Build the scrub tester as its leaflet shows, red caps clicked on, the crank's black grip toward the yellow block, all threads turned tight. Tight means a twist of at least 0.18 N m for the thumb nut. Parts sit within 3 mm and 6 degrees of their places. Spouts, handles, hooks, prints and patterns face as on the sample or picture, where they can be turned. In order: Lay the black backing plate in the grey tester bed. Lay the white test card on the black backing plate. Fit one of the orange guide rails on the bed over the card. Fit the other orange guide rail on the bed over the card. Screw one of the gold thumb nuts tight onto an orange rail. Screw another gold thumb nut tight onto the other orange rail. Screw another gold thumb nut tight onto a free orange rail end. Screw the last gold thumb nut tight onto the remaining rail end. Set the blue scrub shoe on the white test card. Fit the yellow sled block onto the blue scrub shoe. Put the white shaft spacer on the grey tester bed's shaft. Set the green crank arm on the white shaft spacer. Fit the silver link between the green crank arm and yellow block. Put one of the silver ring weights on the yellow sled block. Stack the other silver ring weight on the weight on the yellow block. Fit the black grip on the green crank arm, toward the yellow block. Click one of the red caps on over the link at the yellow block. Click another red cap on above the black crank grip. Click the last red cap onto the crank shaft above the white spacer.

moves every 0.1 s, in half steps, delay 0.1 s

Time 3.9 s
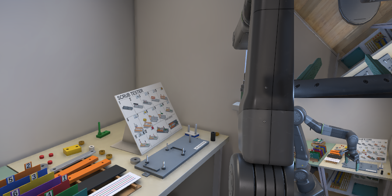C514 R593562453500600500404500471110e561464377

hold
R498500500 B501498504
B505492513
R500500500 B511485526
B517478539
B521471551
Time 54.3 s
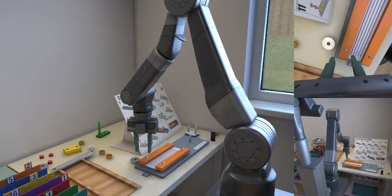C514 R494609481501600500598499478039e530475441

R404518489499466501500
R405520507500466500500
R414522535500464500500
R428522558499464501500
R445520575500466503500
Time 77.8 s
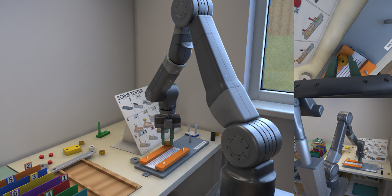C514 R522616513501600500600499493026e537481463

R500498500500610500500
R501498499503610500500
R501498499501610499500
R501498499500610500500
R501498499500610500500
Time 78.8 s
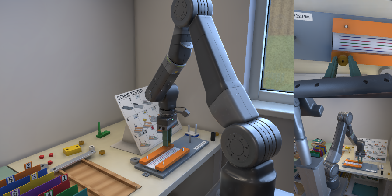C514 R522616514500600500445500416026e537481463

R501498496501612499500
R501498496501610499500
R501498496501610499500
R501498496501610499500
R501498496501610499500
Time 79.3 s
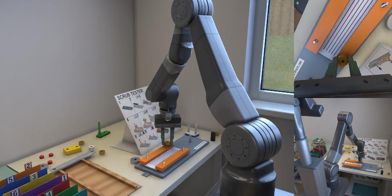C514 R522616514500600500400500506026e537481463

R499498496501610499500
R499498496499610499500
R499498496500610500500
R499498496500610500500
R499498496500610500500
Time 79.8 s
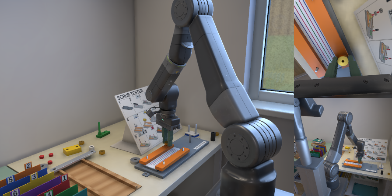C514 R522616514500600500454500589026e537481463

R499498496500610500500
R499498496500610500500
R497498497500610500500
R499498499500602500500
R499498499500564500500
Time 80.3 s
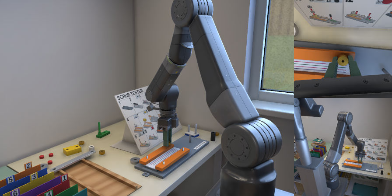C514 R522616513500600500553500585026e537481463

hold
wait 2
R499498499500500500510
R499498499500500500506
hold
hold
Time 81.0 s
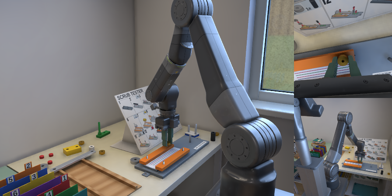C514 R522616513500600500569500573032e537481463

hold
hold
R500498497500474500500
R500498497500430500500
R501498499500400500500
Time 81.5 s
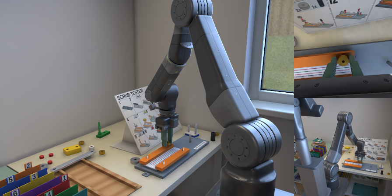C514 R522616513501600500557500582032e537481463

R501500499500390500500
R501500499500390500500
R500498497500390500500
R501498499500390500500
R501498499499390501500
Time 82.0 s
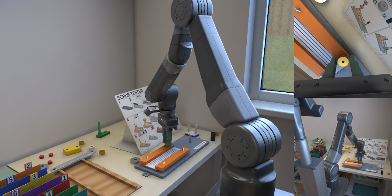C514 R522616513501600500459500591032e537481463

R501498499499390501500
R500498497500390500500
R500500497500390500500
R501500499500390500500
R501498499500390500500
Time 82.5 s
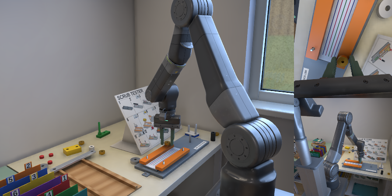C514 R522616513500600500401500510032e537481463

R500498497500390500500
R500498497500390500500
R501498499500390500500
R501498499500390500500
R501500499500390500500
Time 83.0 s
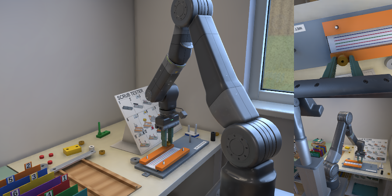C514 R522616513500600500441500419032e537481463

R501500499500390500500
R501498499500390500500
R500498497500390500500
R500498497500390500500
R500498497500390500500
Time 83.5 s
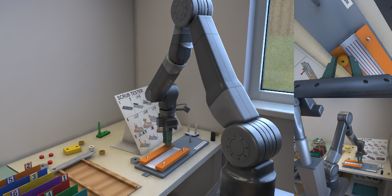C514 R522616513500600500540500408032e537481463

R501498499500390500500
R501498499500388500500
R501500499500390500500
R501500499500390500500
R500498497500390500500
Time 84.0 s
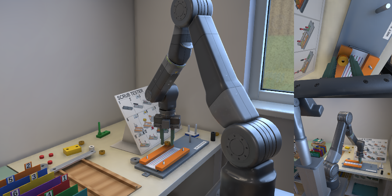C514 R522616513501600500599499488032e537481463

R500498497499414501500
R501498499499458501500
hold
hold
R500498497500502500490
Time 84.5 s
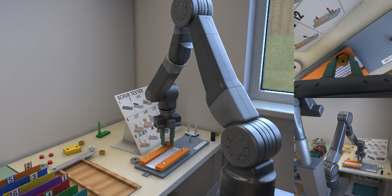C514 R522616513500600499593500537032e537481464

hold
hold
hold
R499498499503500500495
hold
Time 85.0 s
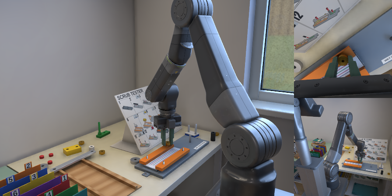C514 R522616513501600499593500537024e537481463

R499498499500500500500
hold
hold
R499500499500546500500
R499500499500592500500
R500500500500610500500
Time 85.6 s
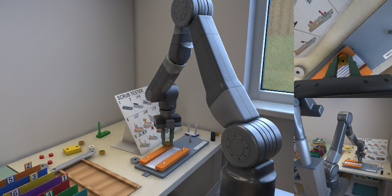C514 R522616513501600500599500514024e537481463

R500500500500612500500
R500500500501612499500
R501500499501610499500
R501500499501610499500
R501500499500610500500
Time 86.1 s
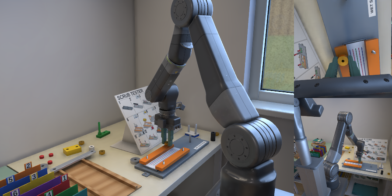C514 R522616513500600500563500422024e537481463

R501500499500610500500
R501500499501610499500
R501500499501612499500
R503500497501612499500
R501500496501610499500
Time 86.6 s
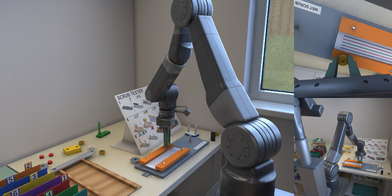C514 R522616514500600500464500407024e537481464

R501500496501610499500
R501500496501610499500
R501500496501610499500
R501500496500610500500
R501500496500610500500
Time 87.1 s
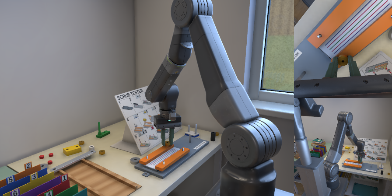C514 R522616514500600500401500484024e537481464

R501500496500610500500
R500500494500610500500
R499500496500610500500
R499500496500610500500
R499500496500610500500
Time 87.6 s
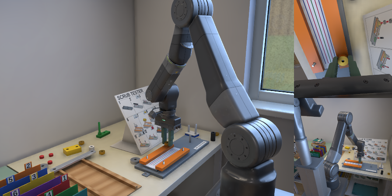C514 R522616514500600500437500577024e537481464

R499498496500610500500
R499500496500610500500
R499500496500610500500
R497500497500610500500
R499500499500604500500
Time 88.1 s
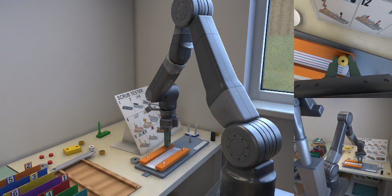C514 R522616513500600500535500594024e537481464

R499500499500564500500
R499498499500522500500
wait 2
R499498499500500500510
R499498499500500500508
hold
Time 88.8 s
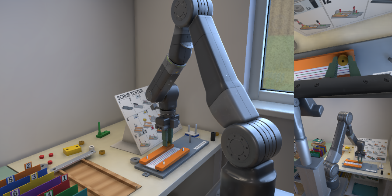C514 R522616513500600500569500573024e537481464

hold
hold
hold
R500500497500490500500
R501500499500452500500
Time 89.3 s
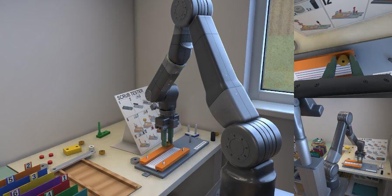C514 R522616513500600500568500573032e537481464

R501498499500412500500
R501498499500394500500
R500498497500390500500
R500498497500390500500
R501498499500390500500
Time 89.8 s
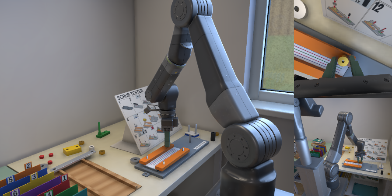C514 R522616513501600500499500600032e537481464

R501500499500390500500
R501500499500390500500
R500498497499390501500
R500498497499390501500
R501498499500390500500
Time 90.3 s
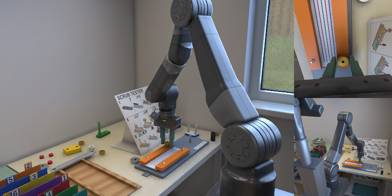C514 R522616513500600500413500550032e537481464

R501498499500390500500
R501498499500390500500
R501500499500390500500
R500500497500390500500
R500498497500390500500
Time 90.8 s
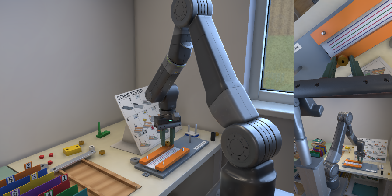C514 R522616513500600500413500450032e537481464

R501498499500390500500
R501498499500390500500
R501498499500390500500
R500498497500390500500
R500500497500390500500
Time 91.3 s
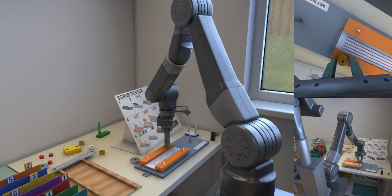C514 R522616513500600500499500400032e537481463

R501500499500390500500
R501498499500390500500
R501498499500390500500
R500498497500388500500
R500498497500388500500
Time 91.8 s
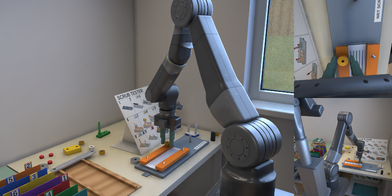C514 R522616513501600500586500449032e537481463

R501498499500390500500
R501498499500398500500
R501500499500436500500
hold
hold
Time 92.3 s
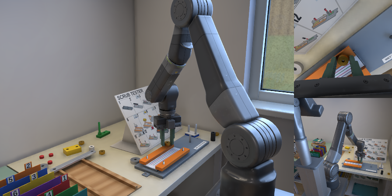C514 R522616513501600500593499536032e537481463

R499498499500500500489
hold
R501498499
hold
R500498497
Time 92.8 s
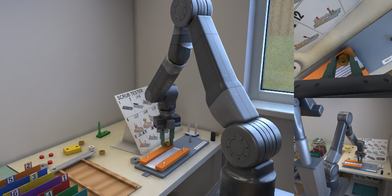C514 R522616513501600500593499537026e537481464

hold
R500498497500500500493
R500498497500500500504
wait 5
R500498497500546500500
R500498497501592501500
R500498497501610501500
R500498497501612501500
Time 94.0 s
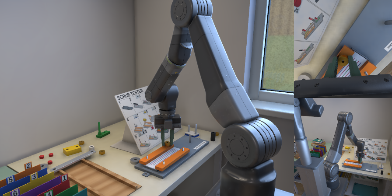C514 R522616513501600500600499494026e537481464

R500498497500610500500
R500498497500610500500
R500498497501610501500
R500498497501610501500
R500498497501610499500
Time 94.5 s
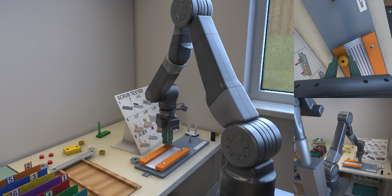C514 R522616513500600499545499411026e537481464

R500498497501610499500
R500498497503610500500
R500498497503612500500
R500498497503612500500
R500498497501610499500
